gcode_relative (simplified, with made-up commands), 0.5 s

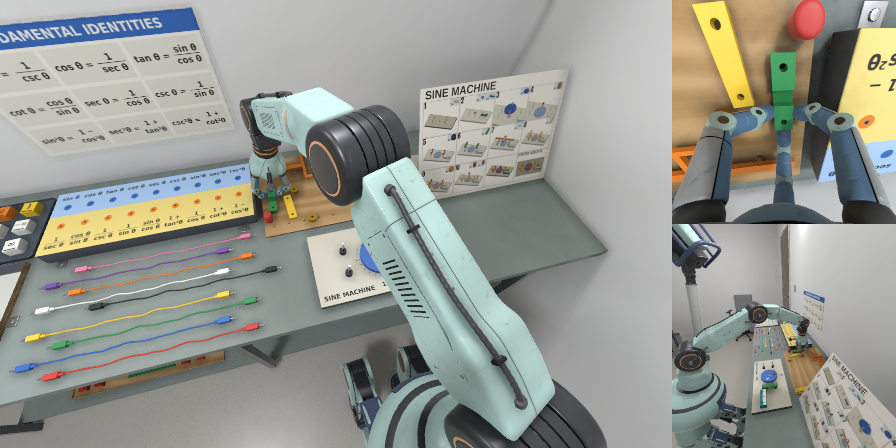R 590 258 23, 0 12 -99, 51 85 11, 23, tips 0 -21 146, 17 10 146, -16 9 146. Base. Camera 45 193 635, 53 -13 -84, -24 -97 0

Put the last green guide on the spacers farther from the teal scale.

G91 G1 X0.0 Y0.0 Z13.0 A0.0 B0.0 C0.0 S8.4
M100 (index) 1.0 0.4 0.7
